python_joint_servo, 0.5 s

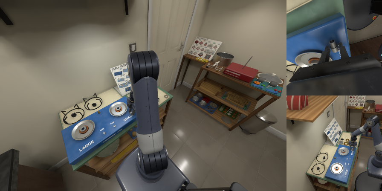R joints 27 35 103 19 51 52, 407 -116 88, 0 28 -96, -100 4 1, 31. Torso joints 521. Base. Camera 3 100 729, 54 -46 -71, -64 -76 0
arm.servo_j([0.475, 0.610, 1.792, 0.324, 0.892, 0.912])
arm.gripper.move(0.031)
torso.move(0.521)
base.move(0.000, 0.000, 0.000)

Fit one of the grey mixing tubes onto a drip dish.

arm.servo_j([0.043, 0.574, 1.924, -0.663, 0.758, 2.082])
